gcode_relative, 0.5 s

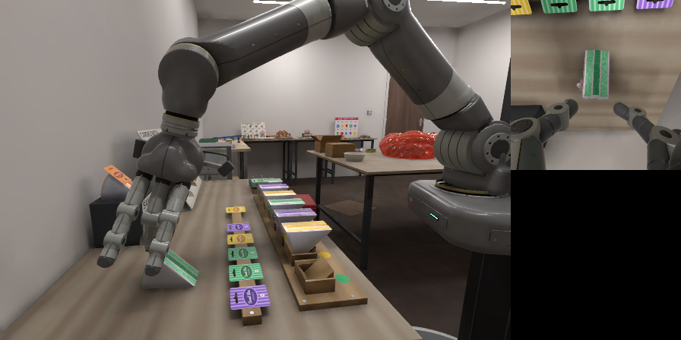R 702 297 881, 25 6 -97, -23 97 0, 52, tips 0 -39 175, 30 124 157, 0 37 178, -30 122 160. Base. Camera 453 682 1071, 18 -96 -19, -98 -18 -1

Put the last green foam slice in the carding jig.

G91 G1 X1.4 Y0.3 Z-30.5 A0.0 B0.0 C0.0 S52.2
M100 (ring) 0.0 1.6 -2.1
